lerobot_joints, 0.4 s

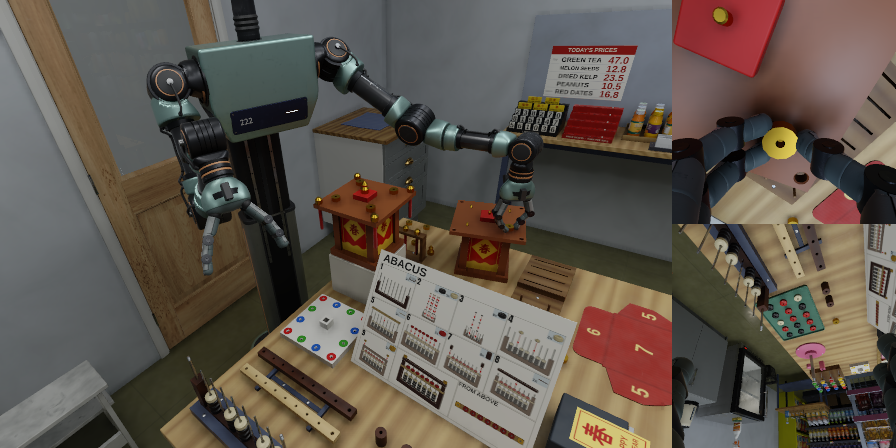R joints 19 0 127 0 -111 -90, 541 -238 398, 56 0 -83, 0 100 0, 126, tips 0 -75 146, 12 74 147, -12 74 147. L joints 42 29 45 21 -91 -142, 579 510 197, 0 0 -100, 53 85 0, 15, tips 0 16 145, 12 -16 146, -12 -16 146. Torso joints 935. Base. Camera 1142 -350 795, -76 39 -52, 50 86 -8
{"right_j1.pos": 18.7, "right_j2.pos": 0.4, "right_j3.pos": 126.7, "right_j4.pos": 0.3, "right_j5.pos": -110.9, "right_j6.pos": -89.7, "right_grip.pos": 100, "right_thumb_x.pos": 0.0, "right_thumb_y.pos": -74.9, "right_thumb_z.pos": 145.6, "right_index_x.pos": 11.5, "right_index_y.pos": 73.7, "right_index_z.pos": 146.7, "right_middle_x.pos": -11.5, "right_middle_y.pos": 73.7, "right_middle_z.pos": 146.7, "left_j1.pos": 42.4, "left_j2.pos": 28.7, "left_j3.pos": 44.7, "left_j4.pos": 20.9, "left_j5.pos": -90.8, "left_j6.pos": -141.9, "left_grip.pos": 12, "left_thumb_x.pos": 0.0, "left_thumb_y.pos": 16.1, "left_thumb_z.pos": 144.9, "left_index_x.pos": 11.5, "left_index_y.pos": -16.5, "left_index_z.pos": 146.2, "left_middle_x.pos": -11.5, "left_middle_y.pos": -16.3, "left_middle_z.pos": 146.3, "t1.pos": 934.6, "forward.pos": 0.0, "left.pos": 0.0, "turn_left.pos": 0.0}

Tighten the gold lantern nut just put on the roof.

{"right_j1.pos": 18.7, "right_j2.pos": 0.3, "right_j3.pos": 126.7, "right_j4.pos": 0.2, "right_j5.pos": -110.9, "right_j6.pos": -89.8, "right_grip.pos": 100, "right_thumb_x.pos": 0.0, "right_thumb_y.pos": -74.9, "right_thumb_z.pos": 145.6, "right_index_x.pos": 11.5, "right_index_y.pos": 73.6, "right_index_z.pos": 146.8, "right_middle_x.pos": -11.5, "right_middle_y.pos": 73.6, "right_middle_z.pos": 146.8, "left_j1.pos": 42.7, "left_j2.pos": 28.6, "left_j3.pos": 44.2, "left_j4.pos": 20.8, "left_j5.pos": -90.4, "left_j6.pos": -167.1, "left_grip.pos": 19, "left_thumb_x.pos": 0.0, "left_thumb_y.pos": 21.0, "left_thumb_z.pos": 145.1, "left_index_x.pos": 11.5, "left_index_y.pos": -21.0, "left_index_z.pos": 146.3, "left_middle_x.pos": -11.5, "left_middle_y.pos": -20.7, "left_middle_z.pos": 146.4, "t1.pos": 934.6, "forward.pos": 0.0, "left.pos": 0.0, "turn_left.pos": 0.0}
